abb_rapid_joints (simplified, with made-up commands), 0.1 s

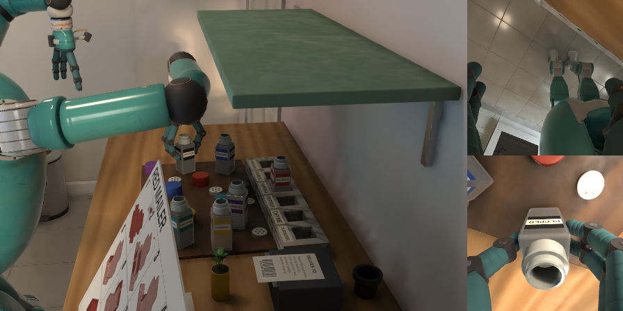R joints 108 63 -75 103 -81 90 67, 491 -155 69, -1 0 -100, -100 4 1, 41, tips 0 -30 146, 12 28 147, -12 28 147. L joints 132 85 -72 130 -53 97 -13, 321 196 219, 0 0 -100, 0 -100 0, 126, tips 0 75 145, 12 -74 147, -12 -74 147. Torso joints 425. Base. Camera -189 -1272 617, 55 73 -40, 80 -60 0
T_ROB_R: MoveAbsJ [107.8,62.5,-74.5,103.0,-80.8,89.8,66.6], v10, fine, tool0;
T_ROB_R: g_MoveTo 40.7;
T_ROB_R: Set_thumb [0.0,-29.7,145.8];
T_ROB_R: Set_index [11.5,28.5,146.9];
T_ROB_R: Set_middle [-11.5,27.7,146.9];
T_ROB_L: MoveAbsJ [132.3,85.0,-71.9,129.6,-52.8,97.1,-12.9], v10, fine, tool0;
T_ROB_L: g_MoveTo 126.1;
T_ROB_L: Set_thumb [0.0,75.1,145.4];
T_ROB_L: Set_index [11.5,-74.1,146.5];
T_ROB_L: Set_middle [-11.5,-74.1,146.5];
Set_torso [425.2];
Set_base [0.0,0.0,0.0];

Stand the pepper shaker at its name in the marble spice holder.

T_ROB_R: g_MoveTo 24.5;
T_ROB_R: Set_thumb [0.0,-28.7,145.8];
T_ROB_R: Set_index [11.5,22.5,146.9];
T_ROB_R: Set_middle [-11.5,26.7,147.0];
